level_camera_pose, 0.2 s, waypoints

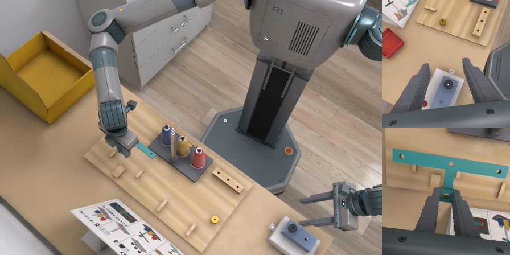R -205 1205 533, -1 100 -1, 78 0 -62, 21. L 377 1143 307, -57 82 9, 14 0 99, 58. Camera 1403, 2 89 46, 100 -2 0
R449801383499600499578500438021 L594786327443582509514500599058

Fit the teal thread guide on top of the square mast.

R455786385500600500578500438000
